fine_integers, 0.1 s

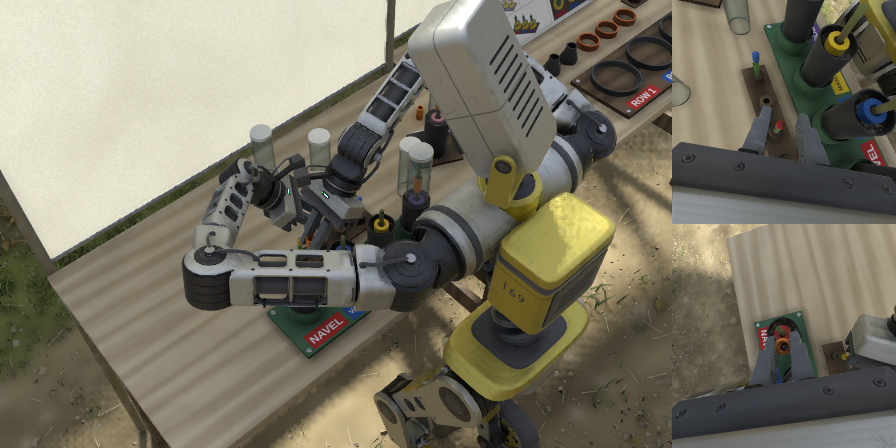R 270 239 204, 2 56 -83, 100 -4 -1, 15. L 367 145 109, -34 -59 -73, -87 50 0, 31. Base. Camera -386 707 1261, 49 -39 -78, -65 -76 -3
27033,23857,20383,-19235,-18475,-5824,1522,36727,14472,10861,12232,-21217,4839,3058,0,0,0

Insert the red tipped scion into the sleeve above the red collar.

26513,26284,20236,-18922,-18685,-5876,0,36735,14452,10861,12233,-21211,4841,3058,-15,-2,1
